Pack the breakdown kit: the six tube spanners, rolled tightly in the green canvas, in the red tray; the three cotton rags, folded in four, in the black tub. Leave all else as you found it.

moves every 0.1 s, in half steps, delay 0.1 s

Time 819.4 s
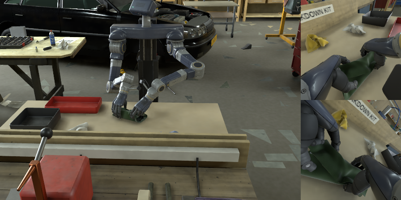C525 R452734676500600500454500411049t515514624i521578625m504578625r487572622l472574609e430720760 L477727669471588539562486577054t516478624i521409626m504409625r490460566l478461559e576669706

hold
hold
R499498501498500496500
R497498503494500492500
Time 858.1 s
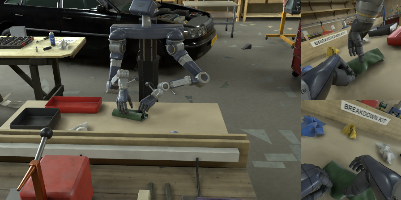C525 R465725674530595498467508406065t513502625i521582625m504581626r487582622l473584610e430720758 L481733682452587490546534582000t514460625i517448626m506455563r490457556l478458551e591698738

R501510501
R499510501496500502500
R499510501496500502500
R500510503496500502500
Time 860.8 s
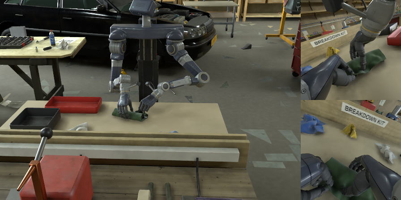C525 R465733674528596490467500406062t513501625i521577625m504578626r487577622l471581610e433722768 L481733682452587490546534582000t514460625i517448626m506455563r490457556l478458551e591698738

Ri500495500m500494500r500494500l501497500
Ri500494500m500494500r500494500l501497500
Ri500494500m501493499l501497500
hold
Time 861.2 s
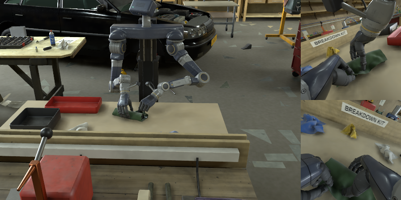C525 R465733674528596490467500406059t513499624i521573626m503573626r487571622l472577610e433722768 L481733682452587490546534582000t514460625i517448626m506455563r490457556l478458551e591698738

hold
hold
hold
L500500503
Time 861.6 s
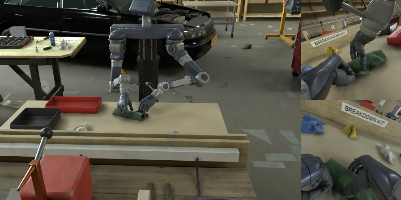C525 R465733674528596490467500406058t513498624i522572626m504571626r487570622l473576610e433722768 L481733682452587490546534582000t514460625i517448626m506455563r490457556l478458551e591698738

hold
L500500506
L502500507
L502500507
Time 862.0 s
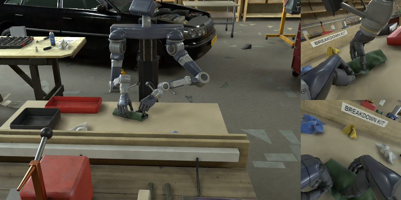C525 R465733674528596490467500406058t513498624i522571626m504571626r487570622l473576610e433722768 L481733682452587490546534582000t514460625i517448626m506455563r490457556l478458551e591699739

L500500506
L500502506
hold
hold
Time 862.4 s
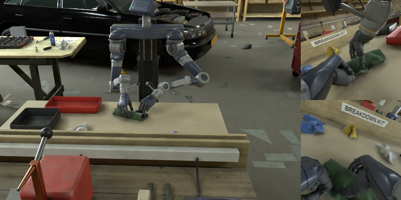C525 R465733674528596490467500406058t513498624i522571626m504571626r487570622l473576610e433722768 L481733683452587490546534582000t514460625i517448626m506455563r490457556l478458551e591699740

hold
Rt501509500
hold
hold
hold
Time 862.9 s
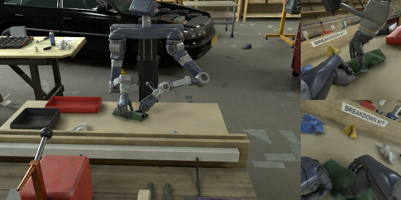C525 R465733674528596490467500406056t514500624i522572626m504571626r487570622l473576610e433722768 L481733683452587490546534582000t514460625i517448626m506455563r490457556l478458551e591699740

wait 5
L500498503
L500498506
L502500507
L502500507
L502498507
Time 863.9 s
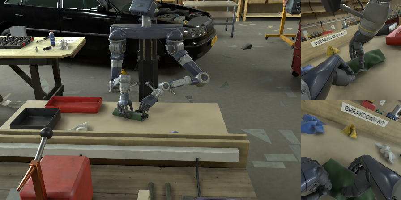C525 R465733674528596490467500405056t514501624i522572626m504572626r487570622l473576610e433722768 L482733684452587490546534582000t514460625i517448626m506455563r490457556l478458551e591699741

L502498507
L500500506
L500500506
L500500506
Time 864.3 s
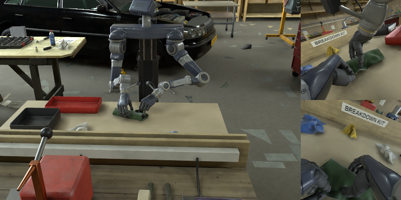C525 R465733674528596490467500405056t514501624i522572626m504572626r487570622l473576610e433722768 L482733685452587490546534582000t514460625i517448626m506455563r490457556l478458551e591700741

L500500506
hold
hold
hold
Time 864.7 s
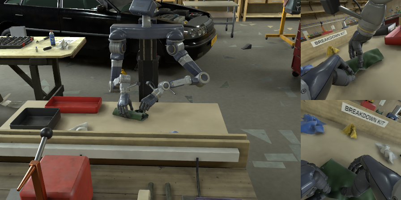C525 R465733674528596490467500405056t514501624i522571626m504571626r487570622l473576610e433722768 L482733685452587490546534582000t514460625i517448626m506455563r490457556l478458551e591700742

L500498503t505467483i507532482m500500501l500500501
L500496503501500499500t503482492i503517492m500501505r500501502
Lt501501498i500498498m500502508r500502505l501501504
L500496503503500500500t501508500i499491500m500500506r500502509l501502505
Lt500509500i497491499m500500506
